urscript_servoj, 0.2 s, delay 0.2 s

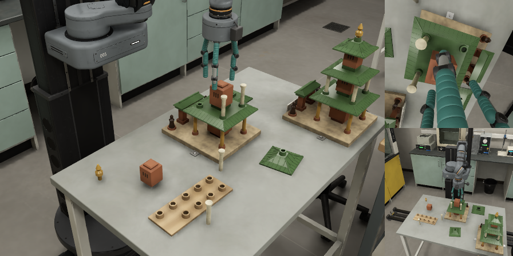R joints -63 57 23 114 -14 50 23, 461 169 214, 0 -1 -100, -49 -87 1, 79. Torso joints 828. Camera 1225 -765 856, -56 60 -57, 73 68 0
servoj([-1.0959, 0.9988, 0.4025, 1.9846, -0.2449, 0.8768, 0.3935])
rq_move(97)
set_torso([0.828])

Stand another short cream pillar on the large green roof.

servoj([-0.9228, 0.9284, 0.4342, 1.8221, -0.2889, 1.0371, 0.2307])
rq_move(193)
